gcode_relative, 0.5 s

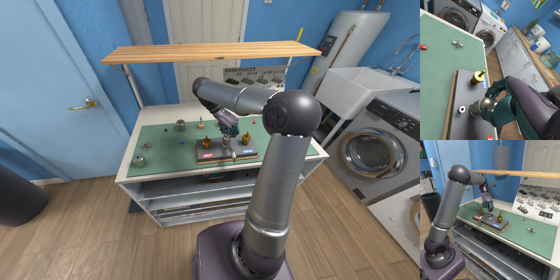R 489 -2 131, 0 0 -100, -50 -87 0, 27, tips 17 26 124, 24 67 125, 6 68 125, -10 43 56, -22 42 51. Base. Head -7 46. Camera 23 143 580, 69 -9 -72, -13 -99 0

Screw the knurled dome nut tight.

G91 G1 X0.2 Y0.1 Z-0.5 A0.2 B0.1 C4.9 S41.5
M100 (thumb) -1.5 -12.8 1.3
M100 (index) 0.9 9.5 1.0
M100 (middle) 0.2 8.3 1.2
M100 (ring) 0.2 -2.3 6.3
M100 (little) 0.5 -3.0 4.3
